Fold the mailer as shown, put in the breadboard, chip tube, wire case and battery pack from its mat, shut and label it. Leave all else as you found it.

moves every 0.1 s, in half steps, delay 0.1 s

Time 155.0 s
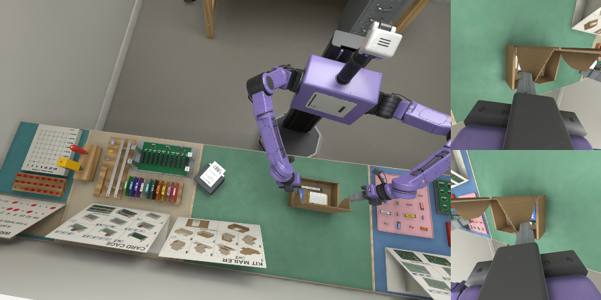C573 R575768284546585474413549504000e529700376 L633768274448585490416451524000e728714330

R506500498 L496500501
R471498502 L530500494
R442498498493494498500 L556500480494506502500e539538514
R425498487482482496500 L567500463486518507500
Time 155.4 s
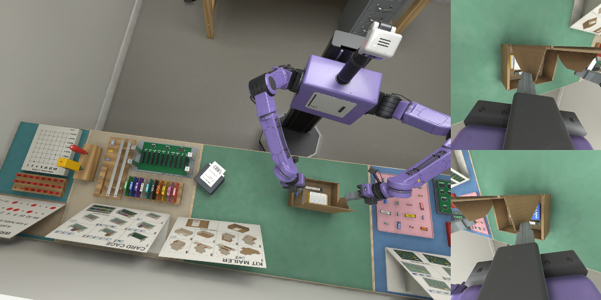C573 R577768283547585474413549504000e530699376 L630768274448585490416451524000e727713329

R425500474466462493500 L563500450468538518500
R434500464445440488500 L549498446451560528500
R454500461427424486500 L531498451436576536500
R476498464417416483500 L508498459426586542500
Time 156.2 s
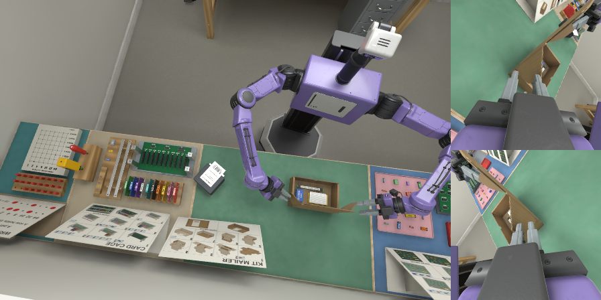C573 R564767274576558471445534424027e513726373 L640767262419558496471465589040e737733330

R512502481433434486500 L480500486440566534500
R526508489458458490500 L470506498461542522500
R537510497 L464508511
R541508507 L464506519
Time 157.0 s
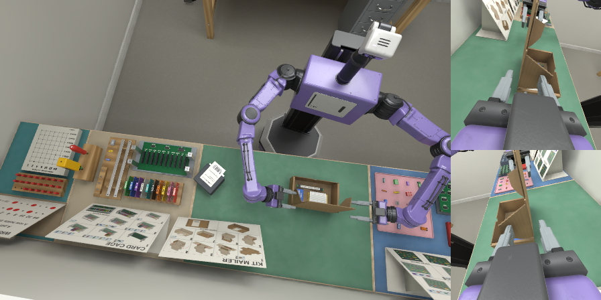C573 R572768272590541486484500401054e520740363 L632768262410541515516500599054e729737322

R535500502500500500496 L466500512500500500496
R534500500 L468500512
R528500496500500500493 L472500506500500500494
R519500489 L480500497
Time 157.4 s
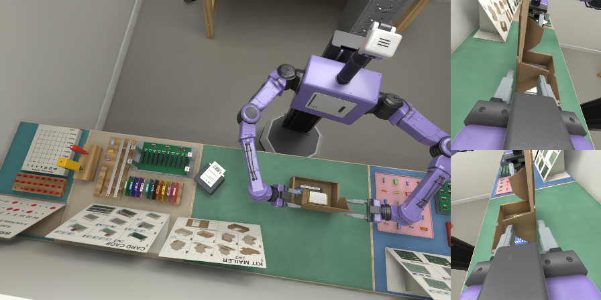C573 R577768272590541486485500401050e520739363 L626768264410541515516500599050e728736321

R512500485500502500482 L485500488500498500482
R507500483 L488500485
R506500487500500500481 L490500489500500500481
R505500490 L492500490
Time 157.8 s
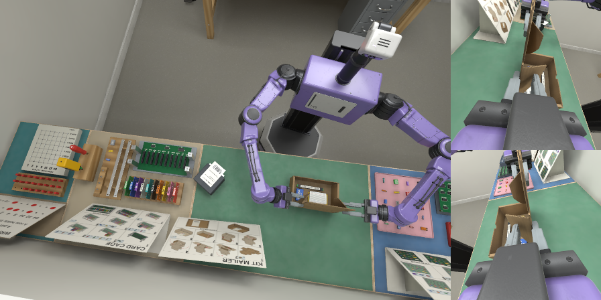C573 R580768270590541485484500401027e522739362 L624768263410541515516500599027e726736319

L494500496500500500493
L495500498
R504500499
hold
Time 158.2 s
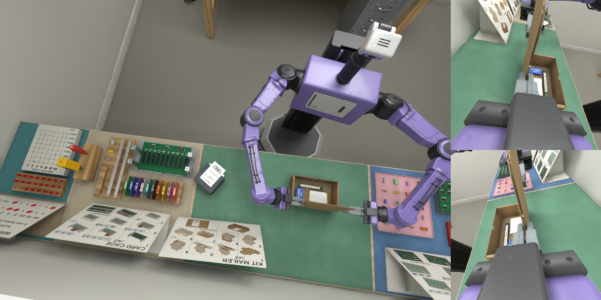C573 R580768269590541485484500401007e523739360 L623768261410541515517500599004e724736318

hold
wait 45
R503502503496500501500 L497502503496498501500
R503504509490500502500 L499502509488498502500
R505506519476500504500e460504531 L500506519476498504500
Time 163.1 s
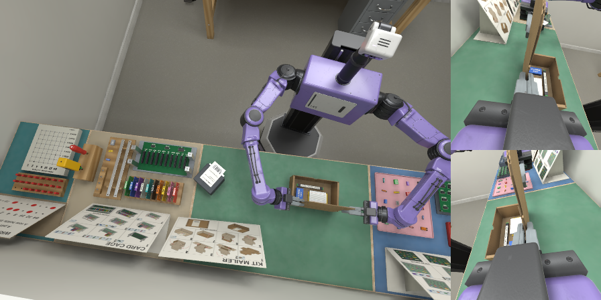C573 R580768269590541485484499401007e523739360 L623768262410541515517501599004e724736318

R507508531460500506495 L503508531462498507500e546518534
R507512542446500509500 L504514541448498508500
R508518550434500511500 L505520549436498510500
R508524552428500511500 L505526549428498513500
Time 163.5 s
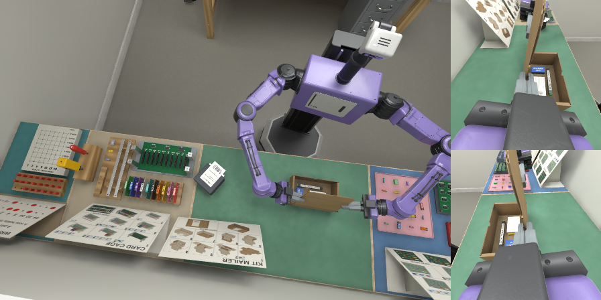C573 R581769274589539476484476404005e516740367 L624769267408540506516524596004e730737323

R509528550428500511500 L504530547428498513500
R506528540438500510500 L504530539438498510500
R505524530454500508500 L502526529453498506500
R503518520470500505500 L500520519472498504500
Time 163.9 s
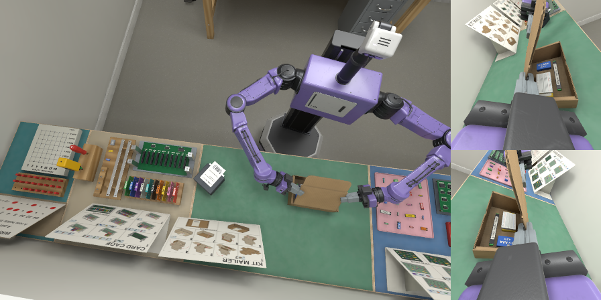C573 R582773281586533461487441421005e505745379 L625773274406533491513559579005e740743332

hold
hold
hold
L497504499500500500500
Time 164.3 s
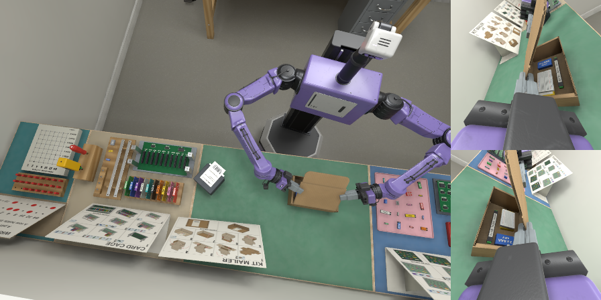C573 R582774283585531458488433427005e503747383 L625774276406531488512567573004e742744334

hold
hold
hold
L500502500503498501540
L504498501503498501540
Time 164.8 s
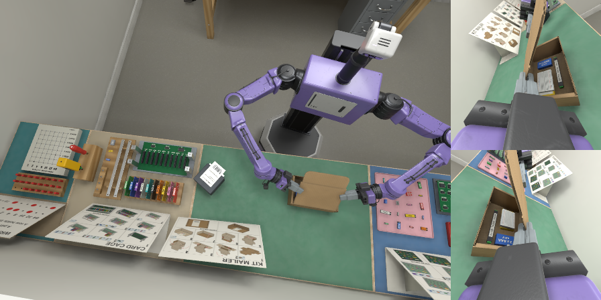C573 R582774283585531458488433427005e503747383 L625774276406531488513567573004e742744334

L515492501501498502538
L529488504
L549482506
L560476506503500497500
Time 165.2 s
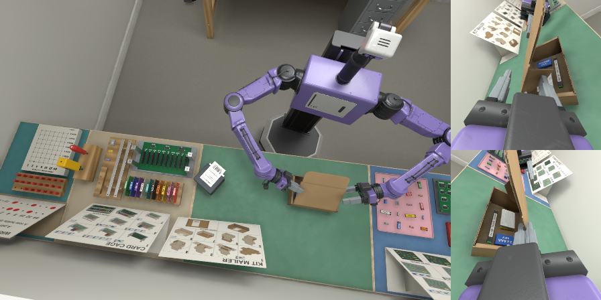C573 R582774283585531458488433427005e503747383 L627773276405530488512567573059e743745336

L542466500518496485500
L517454489535492468500
L494442479554486451500
L483428472569480437500
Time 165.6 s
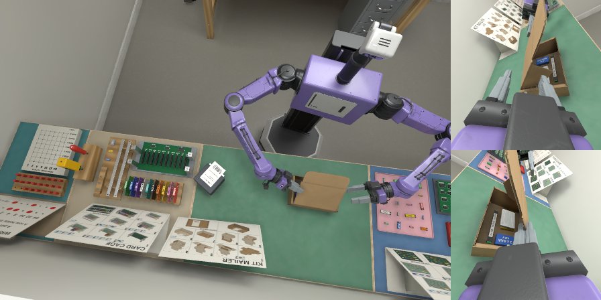C573 R583774283585531458488433427005e503747383 L634768277408537489515560579059e746744340

L473418473573474425500
L461412480569472420500
L440422498546472422500e356372418
L415438518518478427500
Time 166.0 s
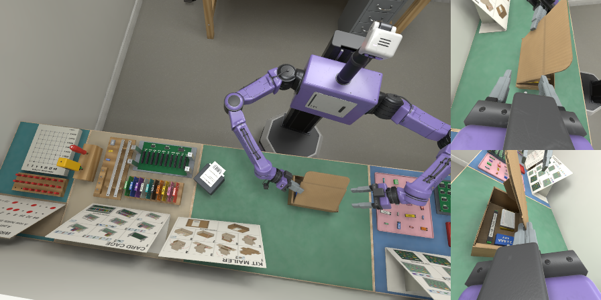C573 R583774283585531458488433427005e503747383 L631756273429570501520519596059e732730326

L395456534495484434500
L387466541482490438500
L383478542476492440500
L384490544475494443500e326418514
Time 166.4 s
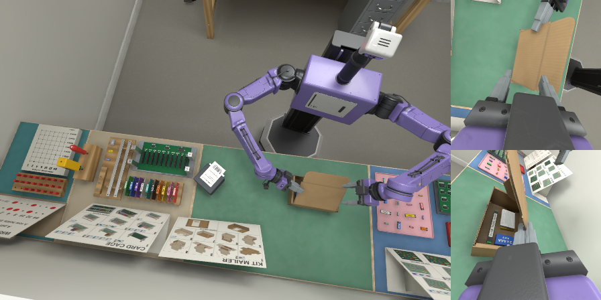C573 R583774283586531458488433427005e503747383 L616748276461592500515507599059e708710319

L395502540475494449500e335440521
L412512534479496459500e359464523
L440512524485498471500
L469508513
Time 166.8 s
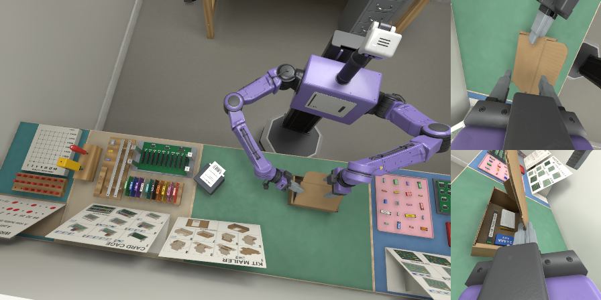C573 R583774283586530458488433427005e503748383 L598747283490599486515515598059e682699322

hold
hold
hold
L497500499500500500500
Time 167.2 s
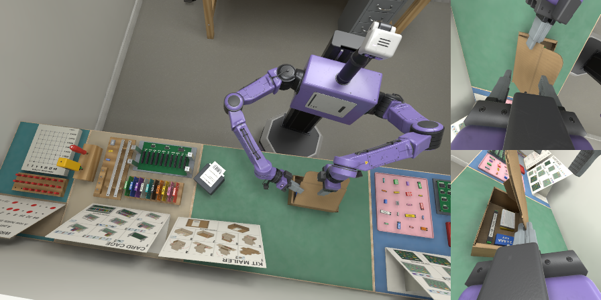C573 R583774283586531458488433427005e503748383 L595748284497598483516517597059e675698323

hold
hold
L502512512500502500500
L505522526500504500500
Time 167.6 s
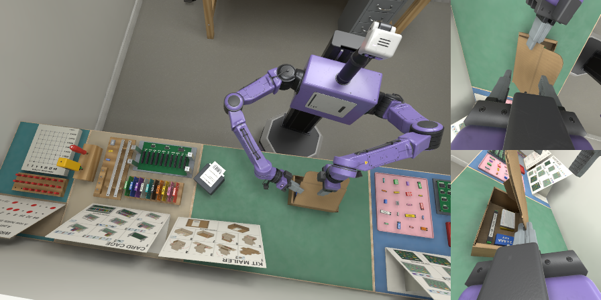C573 R583774283586531458488433427005e503748383 L594748284497598483516517597059e674698323

L506528530
L506528528
L504528524
L504528522
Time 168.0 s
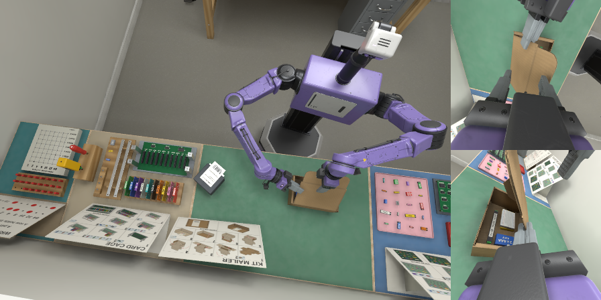C573 R583774283586531458488433427005e503748383 L595751288497598483517518597059e677697323

L504536522
L504544522
L504556518e506512487
L502564510e505518483
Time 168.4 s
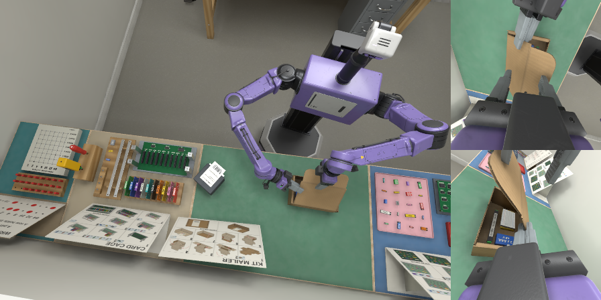C573 R583775284586531458489432427005e503748383 L596756292497598483517518597059e678697323

L501564502e500522481
R500500500501500497500 L500560494497500499500
R501504504496500499500 L500560487487500500500
R501508508487500500500 L498560484475500503500
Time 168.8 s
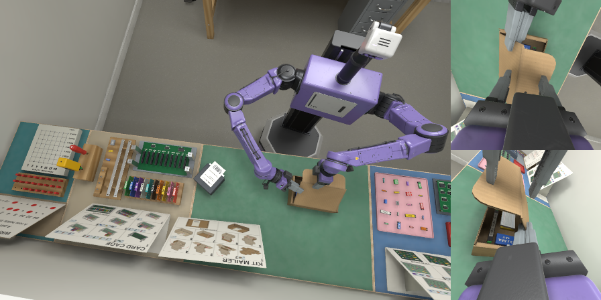C573 R583775283585531458489432427005e503748383 L596765294497599483517517597060e679700321

R502514512477498502500 L498558484468500505500
R504518516472498504500 L498556484466500506500
R504520518467498503500 L498550484478500504500
R502522518467498503500 L496548484494500500500e491518486
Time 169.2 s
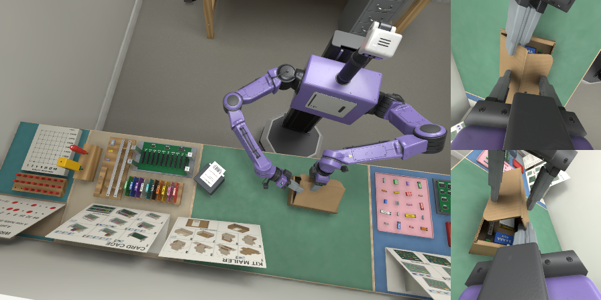C573 R583776285585528454490424435005e502751385 L596775291495595470517531594060e679700321

R502524518465498504500 L498542488
R504524518466498506500 L500538494500500500500
R504524516466498506500 L500532500
R504524516470498506500 L502528506
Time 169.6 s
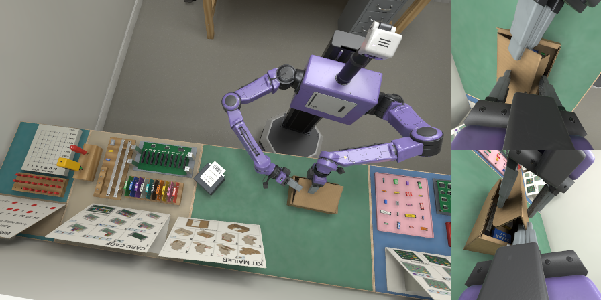C573 R583780287584521450492413451005e501758390 L595782290494594467517533593060e677702319

R503518514476498504500 L502520506496500499500
R503514509 L501514504
L501508502
hold
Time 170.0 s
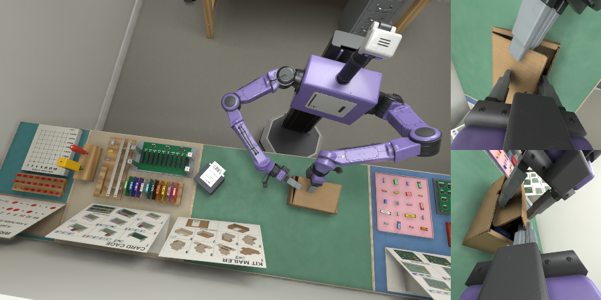C573 R583783288583516447495407464005e501763392 L596785291494594465517535592061e676703319

hold
R501502504500498500500
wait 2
R499496504500498500515
R496490506
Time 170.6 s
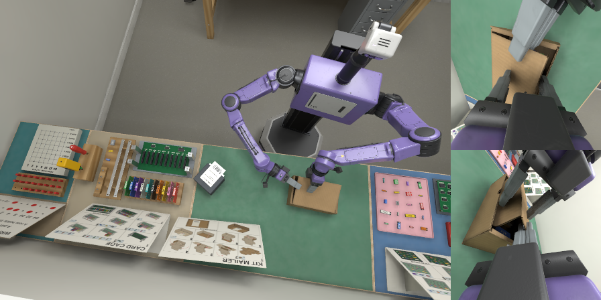C573 R583783289583515447495406466005e501764393 L596786291494593465517536592061e676702319

R487488511
R474488516 L500502500503500501504
R456488526 L500504506510504498500
R441486536 L498504513522506496500
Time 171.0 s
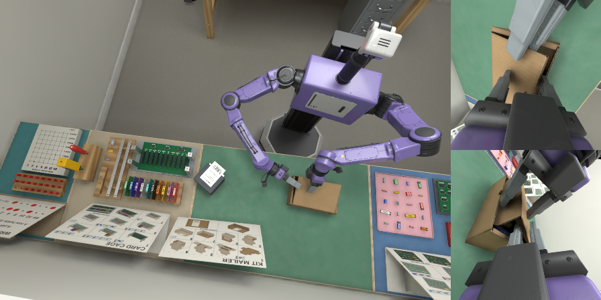C573 R582782290583515447495406466020e500763394 L596786291494593465517536592061e676703319

R424476538505504502500 L500504517542506491500
R412466534512512509512 L499504515559504487500e491550469
R396466518525528521500 L500506513567502486500e479560465
R382472502539544531500 L499510509564502488500e472560470
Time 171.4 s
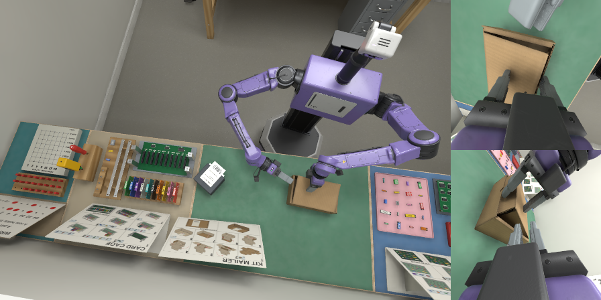C573 R571778296582518446496407464024e497758404 L596786293497598482520518596065e676706316

R373480491545556537500 L500514506546500492500
R369484486548562540500 L499518504
R368486488550566539500e501432515 L499520504512500498500
R363488492548570540500e504444501 L499520503
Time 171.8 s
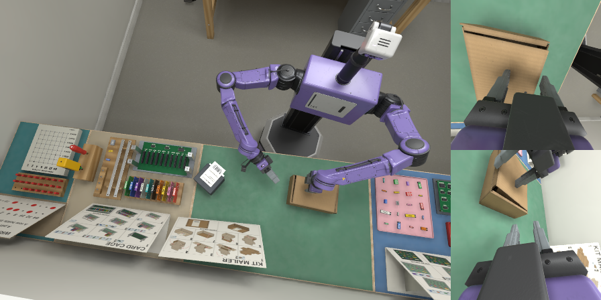C573 R552775296560545434501417444032e494744412 L596787294503599510521490597065e673714312

R359492504546574539500e504456501 L501516502
R355492523541578536500 L500508500500500500500
R356496548531580533500 L501486502494500502500
R358500571521582529500 L499462498488500502465
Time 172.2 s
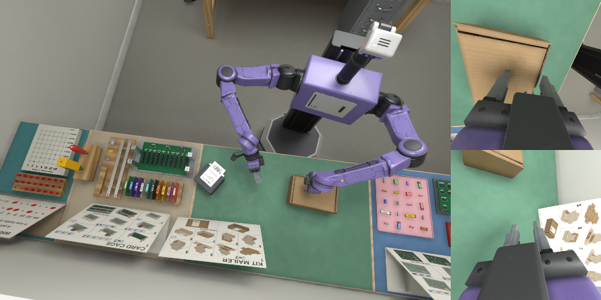C573 R530774296522572434491434426032e495736413 L596790294503599512521488597065e672715312

R367506591511580526500 L503432486482500504500
R374510603504578522500 L508414469482500504500
R377518606501576521500 L516414443486500503500e519474512
R383526600500572519500 L520422420e510492503
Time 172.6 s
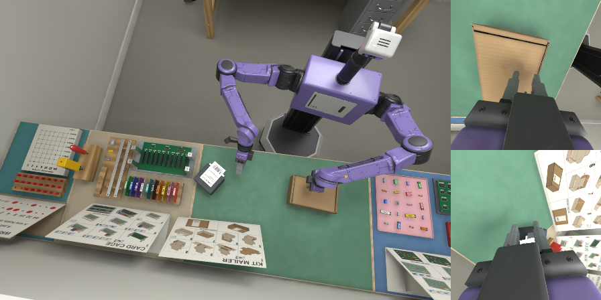C573 R507774309482577439467437430032e495737423 L596781292501600504521496598030e674710314

R408538569501554515500 L524432406
R438546535501532508500 L525440404
R468538512 L521450418
R486524503501506502500 L517462436
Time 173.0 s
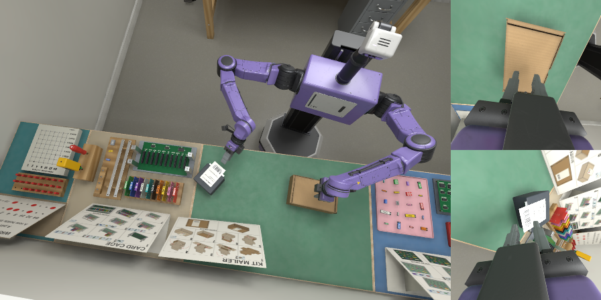C573 R491779321457574449451433444032e495742431 L600769279500600501521499598030e675709315

L512476462498500501500
L506488481
hold
hold
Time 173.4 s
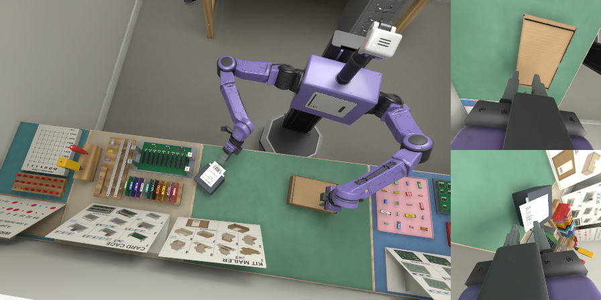C573 R490782322456574450450433445032e495742431 L602764271500600500521500598030e673710314

hold
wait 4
R501500497
hold
hold
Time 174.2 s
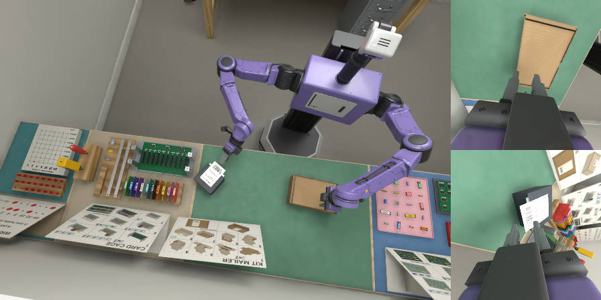C573 R490782322456574450450433445032e495742431 L602764270500600500521500598030e673710314

R500500500
hold
R498502501
R489510493
R480522486
R473534478
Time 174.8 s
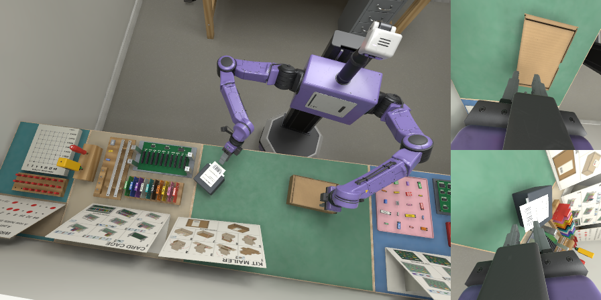C573 R489782321455574450450433445032e495742431 L602764270500600500521500598030e673710314

R473540473
R477534477
R483524483
R492514490
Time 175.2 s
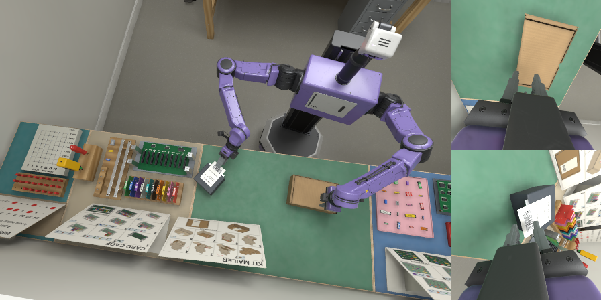C573 R485788318455574450450433445032e495741427 L602764270500600500521500598030e673710314

R496506495500500500468
R499502496
R499502498
R497502497
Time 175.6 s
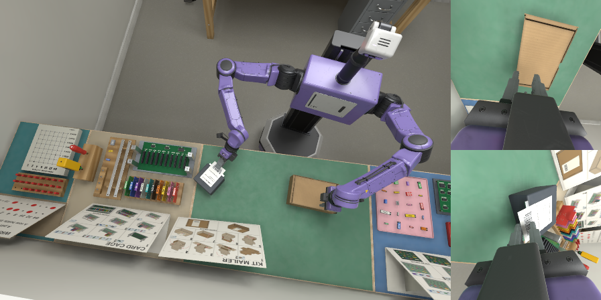C573 R484790316456575450450433444007e494741426 L602764270500600500521500598030e673710314

R499508498
R500496500
R501478502
R503456503
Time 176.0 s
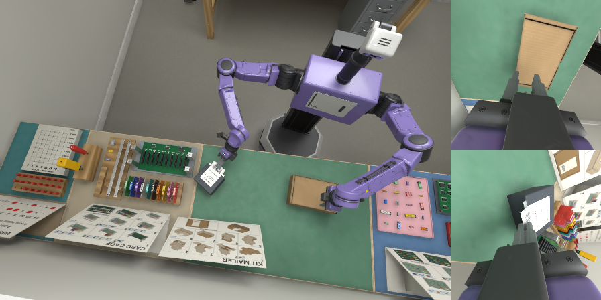C573 R484788316455574449451432445005e495741426 L602764270500600500521500598030e673710314

R506436506
R508422510
R506412506
R504414505
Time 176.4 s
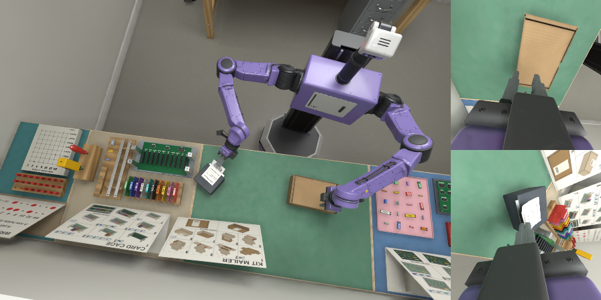C573 R484779317455574450451433445000e495740427 L602764270500600500521500598030e673710314

R506416504
R504428505
R504444505
R503466501
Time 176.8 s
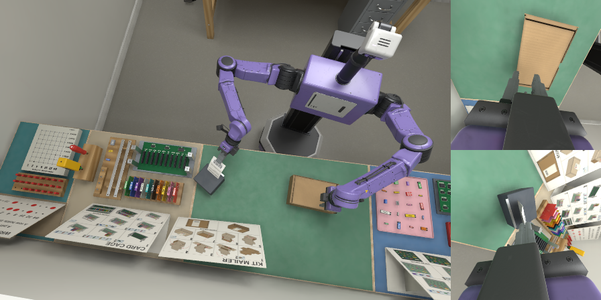C573 R485766318456574450450433445000e495737427 L602764270500600500521500598030e673710314

hold
R500494500
hold
hold
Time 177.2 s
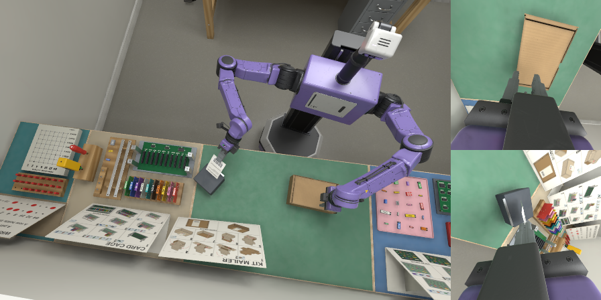C573 R485762318456574450450433445000e495736426 L602764270500600500521500598030e673710314

hold
R525500493500496500500e499500492 L499500498500500500470
R553498483500494500500e499494479 L499500496
R590498472500488500500 L498500494500502500500
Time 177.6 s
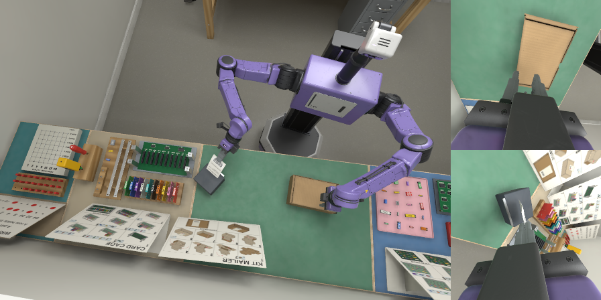C573 R486762318456574450451433444000e495736426 L602764270500600500521500598026e673710314

R616498462500486500500 L499500492
R634498458500482500500 L498500490
R642498457500482500500 L498500490
R642498457500482500500e513456425 L497502492
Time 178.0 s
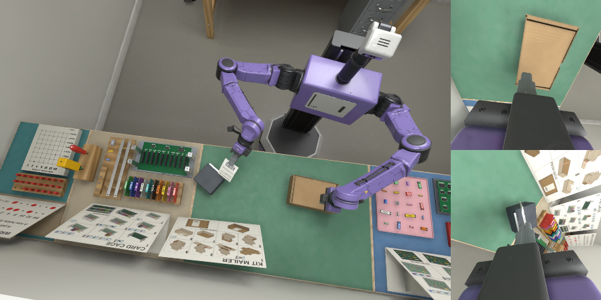C573 R502761312459574447455433441000e495732419 L601764269500600500522500598000e672711314

R644498458500480500500e519456419 L498506494
R644498457500480500500e526456414 L499508496500502500500
R644498458499480498500e534454411 L499510496
R644498458499482498500e541454408 L499510498
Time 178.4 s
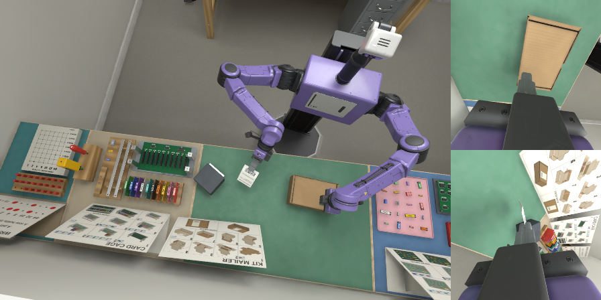C573 R526761305465574443461433437000e498724406 L601765268500600500522500598000e671711314

R644498458499482498500e550456408 L500510500
R644498457500480500500e558458407 L501510502
R644498457500480500500e564462407 L501510502
R644498457500480500500e569468409 L501510502
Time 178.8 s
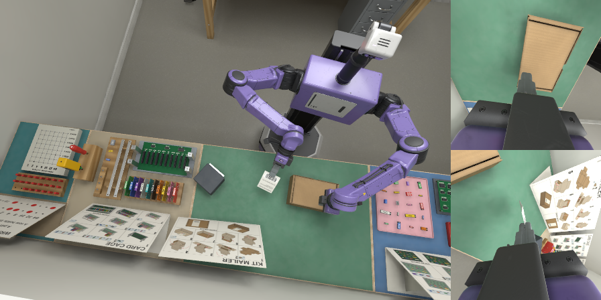C573 R549761298471574440468433433000e506717391 L601767268500600500523500597000e671712314

R644498458499480498500e575474413 L501510502
R644498458499482498500e581478418 L501510502
R644498458499482498500e586484420 L501510502
R642500457500482500500e591492422 L501508502
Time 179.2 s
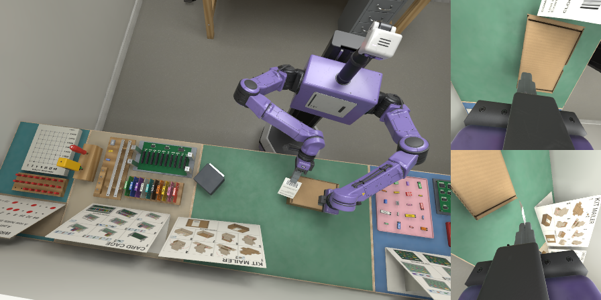C573 R572760291477575437475433430000e518712376 L601768268500600500523500597000e671712313

R636504459500482500500e589500429 L503508501
R605518468500484500500 L503508501
R569530479
R534528488497494499500 L498504501
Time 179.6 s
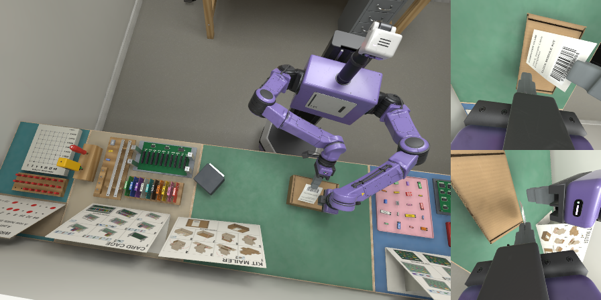C573 R594761285483575436482434427000e532711364 L601770268500600500523500597000e672713313

hold
hold
hold
hold
